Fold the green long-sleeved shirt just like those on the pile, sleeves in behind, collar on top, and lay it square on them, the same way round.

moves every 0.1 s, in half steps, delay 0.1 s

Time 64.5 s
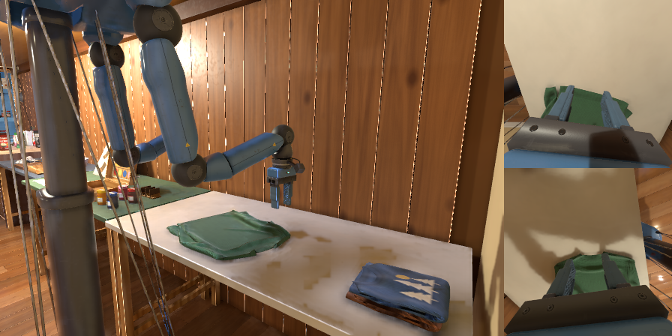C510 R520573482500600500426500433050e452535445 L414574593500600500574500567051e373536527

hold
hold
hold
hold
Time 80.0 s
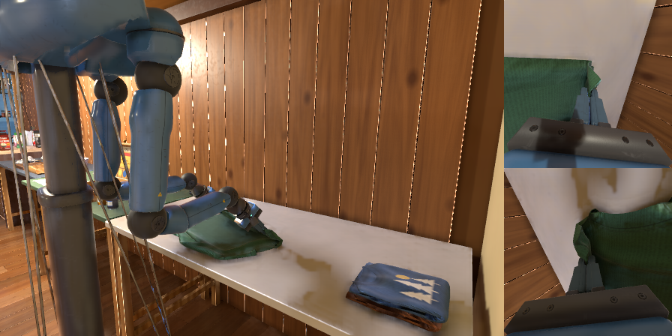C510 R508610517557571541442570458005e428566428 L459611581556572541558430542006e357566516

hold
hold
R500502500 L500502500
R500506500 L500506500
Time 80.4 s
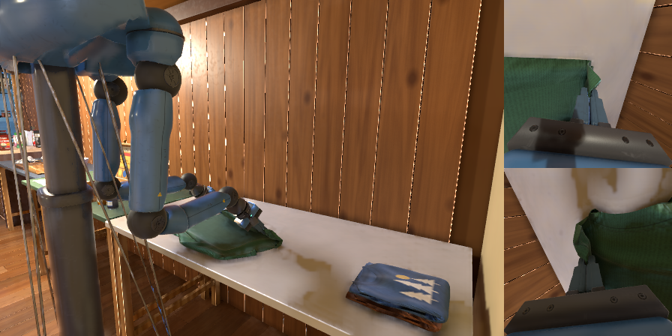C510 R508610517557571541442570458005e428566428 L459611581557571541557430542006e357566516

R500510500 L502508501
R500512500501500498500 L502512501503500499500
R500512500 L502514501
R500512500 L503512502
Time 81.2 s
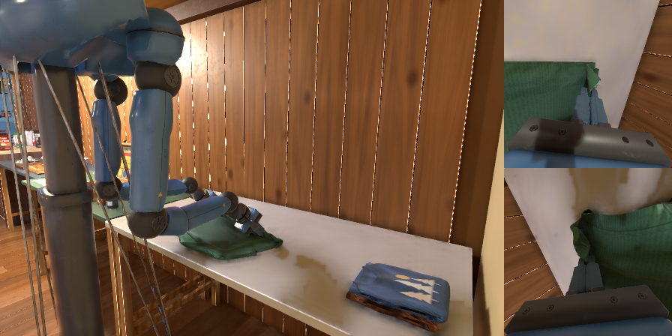C510 R508615518557571542443571458005e428566428 L460615582557571542557429541006e358566516

hold
hold
hold
R498498499500500500510
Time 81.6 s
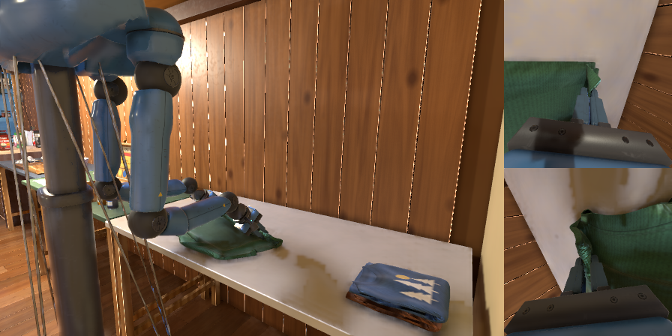C510 R508615518557571542443571458015e428566428 L460615581557570542557429541006e357566516

hold
hold
R498500499
R495498497
R488494489
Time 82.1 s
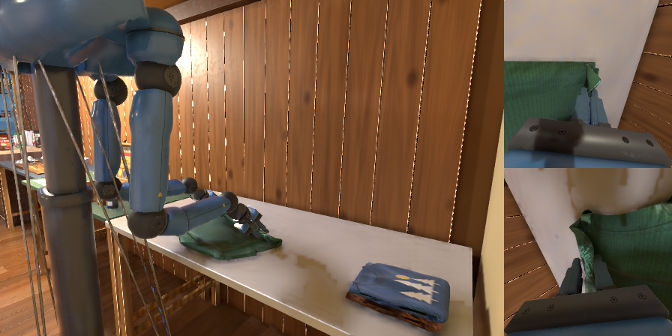C510 R508615517557571541443571458025e428566428 L460615581557570542557429541006e357566516

R481492485
R476492482
R473490479
R475486483
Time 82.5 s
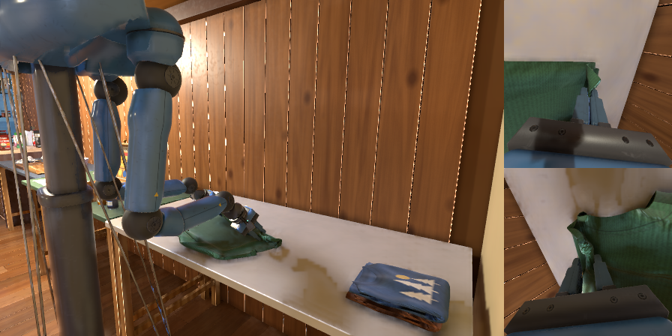C510 R504613514557571542443571458025e426565424 L460615582557570542557429541006e357566516

R482482488500500500503
R489476495496500507500
R495468504491500513507
R498458506489500517500
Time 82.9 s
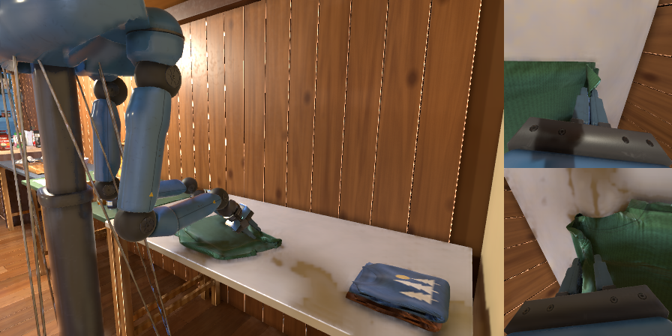C510 R500609511556572541441569457028e424564420 L460615581557570542557429541006e357566516

R498454506489500517503
R497460505487500515500
R499472502488500514500
R500484500493500510500
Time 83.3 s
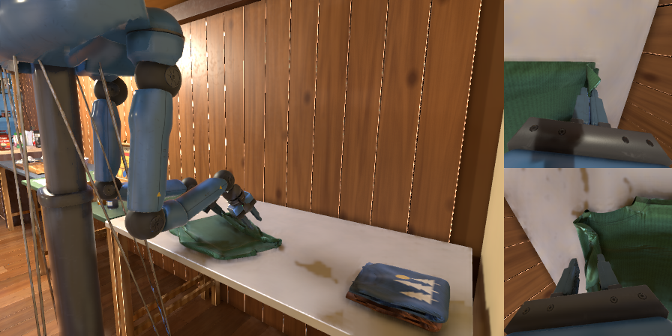C510 R499600513546582534434557452035e428565427 L460615582557570542557429541006e357566516

hold
hold
hold
R498502506497500505500
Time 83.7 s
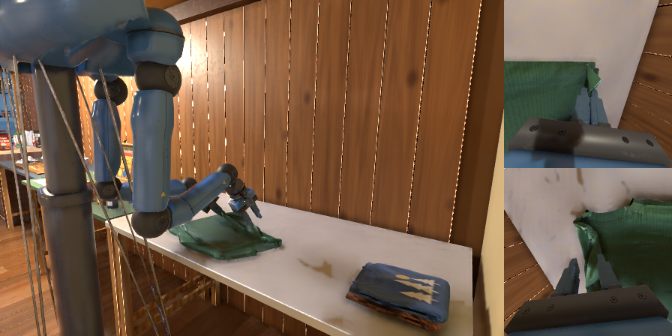C510 R499598513543585531431553450035e430566430 L460615582557570542557429541006e357566516

R497504512492500512503
R496504521489500512500
R496506531489500512500
R495506540491500513500
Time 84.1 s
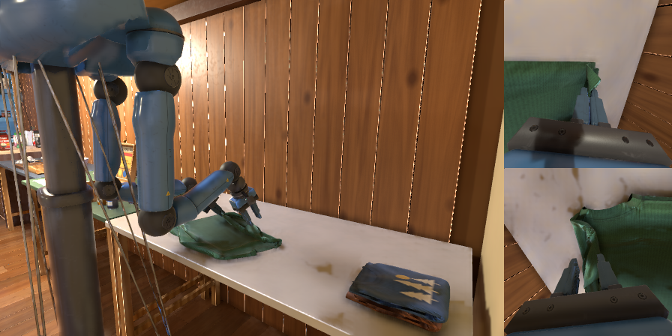C510 R498599515537589527428546448035e433566435 L460615581557570542557429541006e357566516

R495506547491500513500
R494506552491500513500
R494508556491500513503
R494508559491500513500
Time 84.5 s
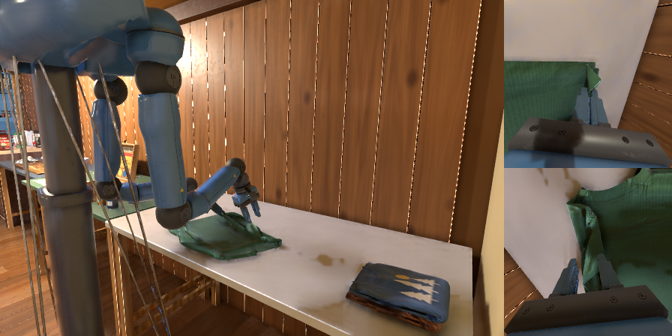C510 R497601525528594520424535445038e441566447 L460615581557570542557429541006e357566516

R493508560491500513500
R493508560491500513500
R494506556491500513500
R493506553491500513500
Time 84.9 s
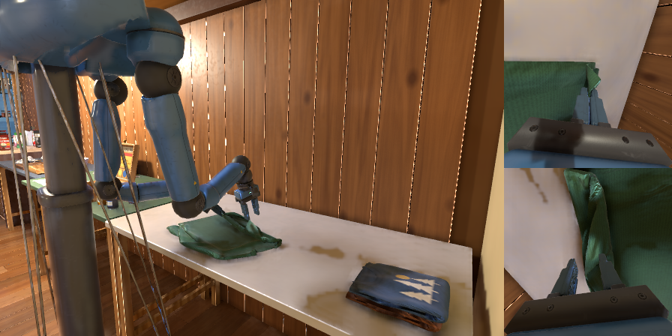C510 R496603539518597513421523443041e448563462 L460615582557570542557429541006e357566516

R494506549491500513503
R497504541491500513500
R497502534492500512504
R494502523492500512500
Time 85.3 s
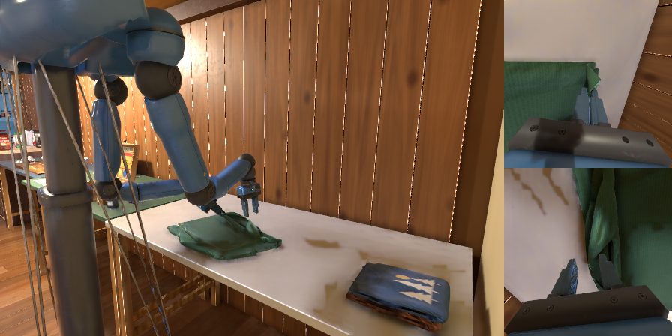C510 R495604550508599506419510442044e454557475 L460615582557570542557429541006e357566516

R494502513492500512500
R498500506494500508500
hold
hold
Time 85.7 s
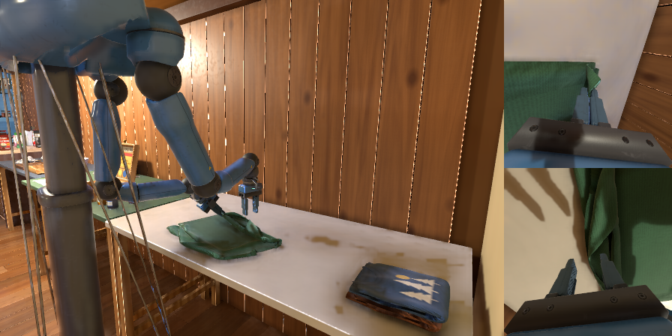C510 R494605553500600500419500441045e458553482 L460615582557570542557429541006e357566516

hold
R498504499
R498512499
R497520498
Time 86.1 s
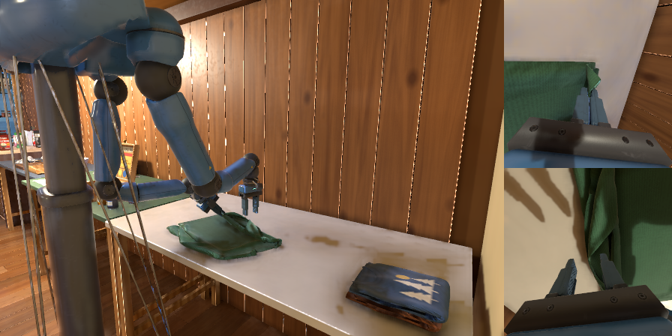C510 R494605553500600500419500441045e458553482 L460615581557570542557429541006e357566516

R497524498
R496530499
R496532499
R495530497
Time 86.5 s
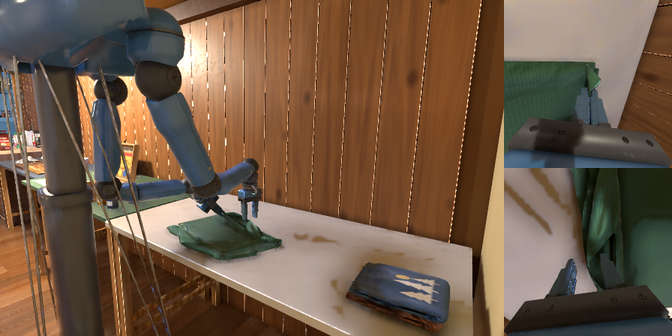C510 R493611553500600500419500441045e457554481 L460615581557570542557429541006e357566516

R495526497
R496520499500498500500
R497512501
R500506500
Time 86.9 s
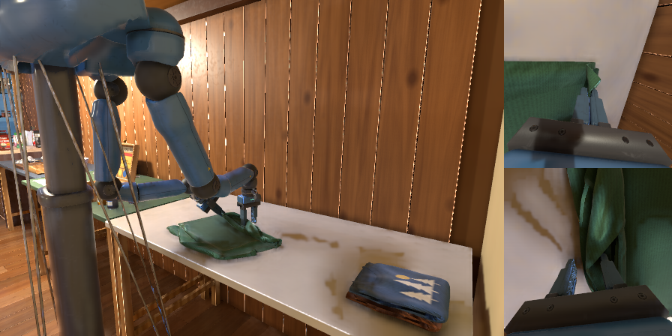C510 R492616552500600500419500441045e457554481 L460615581557570542557429541006e357566516

hold
hold
R500498500500500500493
hold
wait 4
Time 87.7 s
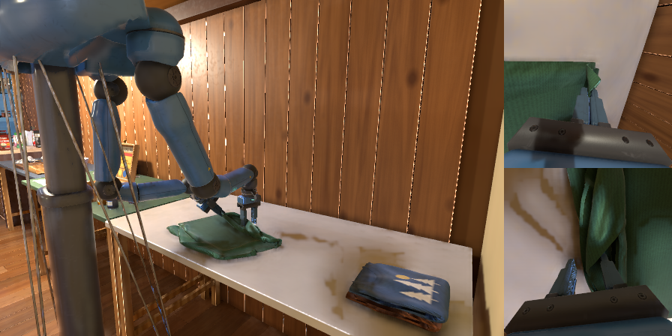C510 R492617553500600500420500441045e457554481 L460615582557570542557429541006e357566516

hold
hold
R498500499501500498492
hold
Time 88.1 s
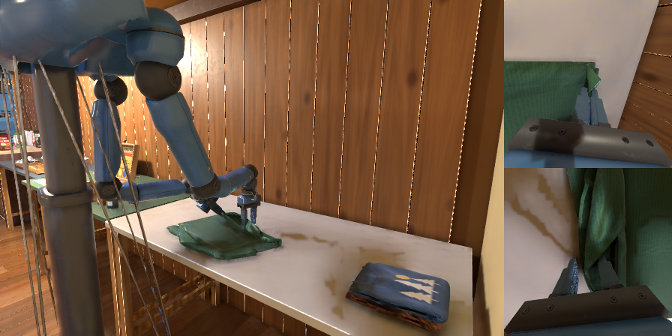C510 R492617553500600500420500441031e457554481 L460615582557570542557429541006e357566516

R498500499500500500493
R498500499
R498500499500500500492
R497500498
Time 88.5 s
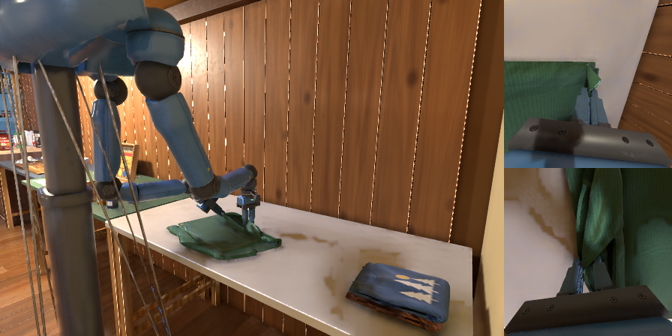C510 R492617552500600500420500441016e456554480 L460615582557570542557429541006e357566516

hold
hold
R500500500500500500494
R498500499
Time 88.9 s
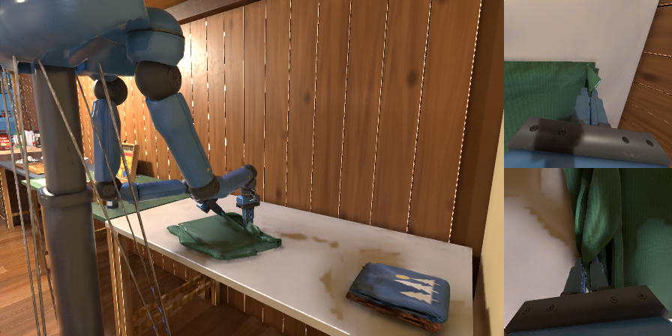C510 R491617552500600500420501441009e456555480 L460615582557570542557429541006e357566516

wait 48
R500500500500500500495
hold
R498500499
hold
hold
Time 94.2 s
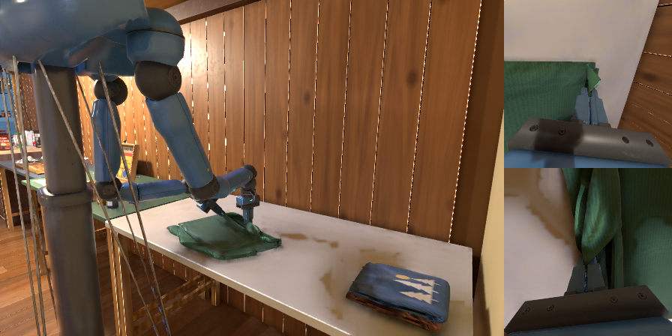C510 R491617552500600500420501441004e456555480 L460615582557570542557429541006e357566516

hold
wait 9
R500496500502500497500
R500492500503500495500
R497488498504500493500
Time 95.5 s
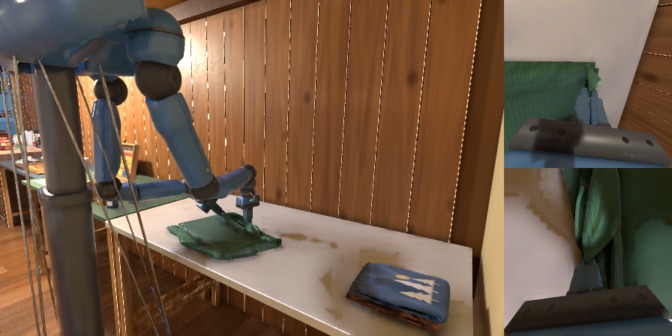C510 R491617552502600501420502441004e455555479 L460615582557570542557429541006e357566516

R495482497506502492500
R493480496506502492500
R493478496504500493500
R493478496504500493500
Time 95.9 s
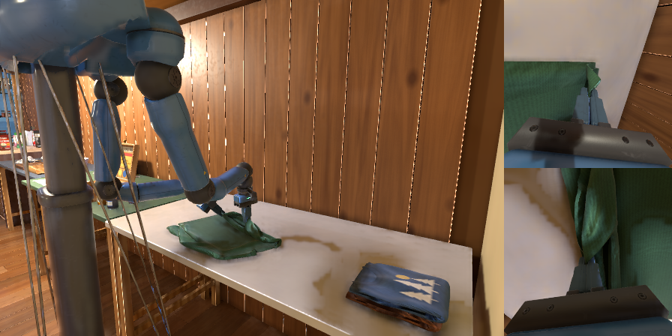C510 R490614551507600505419509442004e453558476 L460615582557570542557429541006e357566516

R492480494504500493500
R490482493504500493500
R490486493504500493500
R490490493508500491500
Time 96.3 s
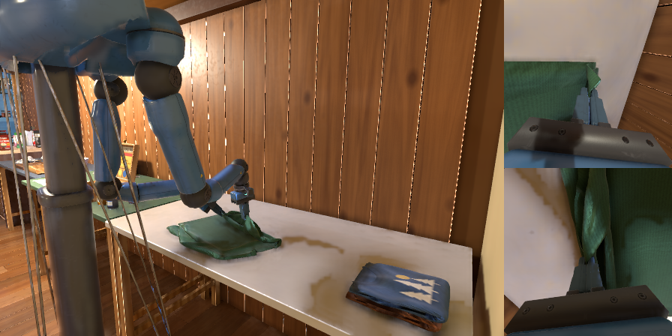C510 R488609550512599508420515442004e450560472 L460615582557570542557429541006e357566516

R488492492509500489500
R487492491508500488500
R486492488507500490500
R483494486507500490500
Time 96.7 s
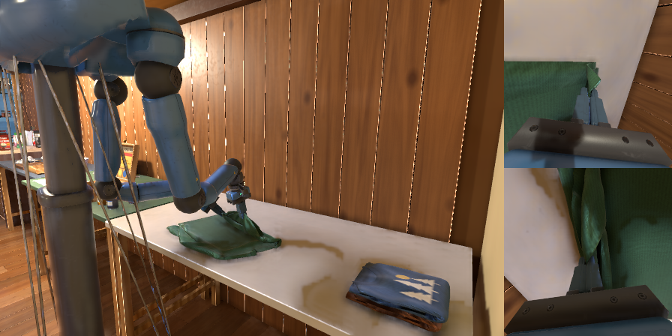C510 R486607548520597514422524443004e446562466 L460615582557570542557429541006e357566516

R482494488508500488500
R482494488508500488500
R480494487508500488500
R483496486508500488500
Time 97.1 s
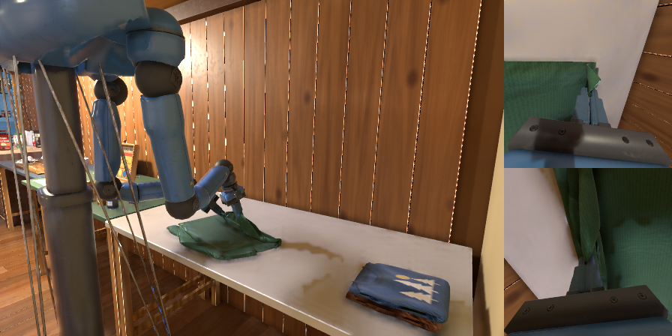C510 R482606545528594520424534445004e442564459 L460615582557570542557429541006e357566516

R483496486509500489500
R483500486509500489500
R483504486508500488500
R482508488508500488500
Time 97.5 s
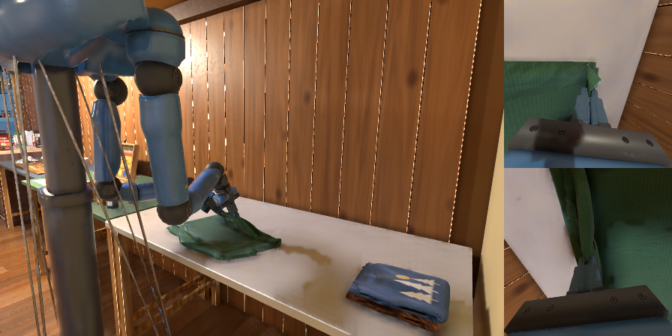C510 R478605542535590526427544447004e439566451 L460615581557570542557429541006e357566516

R480512487508500488500
R480514487508500488500
R481514485509500489500
R485514487509500489500
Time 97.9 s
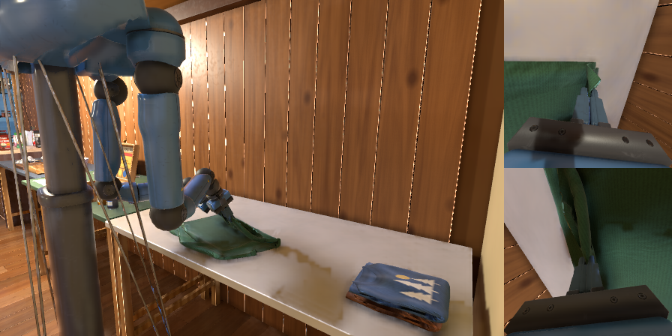C510 R474608540543585531431553450004e437567443 L460615581557570542557429541006e357566516

R488512489507500490500
R490510493507500490500
R493506496507498490500
R497502498504498493500
